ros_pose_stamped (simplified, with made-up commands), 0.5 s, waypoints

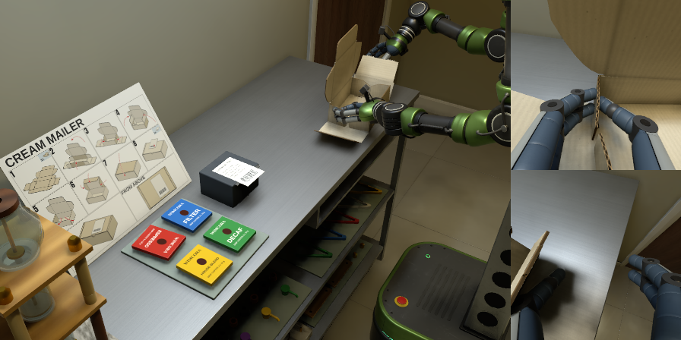R 536 -254 65, 64 22 -74, 40 -91 7, 86, tips 0 -51 146, 12 52 147, -12 52 147. L 484 92 50, 93 -1 -37, 0 -100 3, 0, tips 0 8 144, 12 -5 146, -12 -6 146. Base. Camera -122 1429 891, 46 -66 -59, -82 -57 0
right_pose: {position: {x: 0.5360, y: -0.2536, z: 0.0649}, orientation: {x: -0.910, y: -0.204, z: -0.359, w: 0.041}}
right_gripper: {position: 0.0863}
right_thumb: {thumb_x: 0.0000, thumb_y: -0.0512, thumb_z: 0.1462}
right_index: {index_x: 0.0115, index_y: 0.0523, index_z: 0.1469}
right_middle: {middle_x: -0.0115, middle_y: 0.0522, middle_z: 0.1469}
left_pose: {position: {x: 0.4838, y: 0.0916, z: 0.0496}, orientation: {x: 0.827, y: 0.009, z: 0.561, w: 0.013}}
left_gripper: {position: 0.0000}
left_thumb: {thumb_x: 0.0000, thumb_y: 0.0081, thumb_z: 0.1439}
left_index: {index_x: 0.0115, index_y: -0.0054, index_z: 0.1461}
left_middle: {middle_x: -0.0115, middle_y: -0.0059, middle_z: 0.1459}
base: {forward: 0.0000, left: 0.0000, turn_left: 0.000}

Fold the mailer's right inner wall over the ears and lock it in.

right_pose: {position: {x: 0.5300, y: -0.2164, z: 0.0722}, orientation: {x: -0.917, y: -0.170, z: -0.355, w: 0.062}}
right_gripper: {position: 0.0979}
right_thumb: {thumb_x: 0.0000, thumb_y: -0.0609, thumb_z: 0.1445}
right_index: {index_x: 0.0115, index_y: 0.0539, index_z: 0.1464}
right_middle: {middle_x: -0.0115, middle_y: 0.0543, middle_z: 0.1459}
left_pose: {position: {x: 0.4862, y: 0.0917, z: 0.0449}, orientation: {x: 0.818, y: 0.003, z: 0.575, w: 0.012}}
left_gripper: {position: 0.0009}
left_thumb: {thumb_x: 0.0000, thumb_y: -0.0181, thumb_z: 0.1284}
left_index: {index_x: 0.0115, index_y: 0.0161, index_z: 0.1344}
left_middle: {middle_x: -0.0115, middle_y: 0.0159, middle_z: 0.1341}
base: {forward: -0.0005, left: 0.0005, turn_left: 0.000}
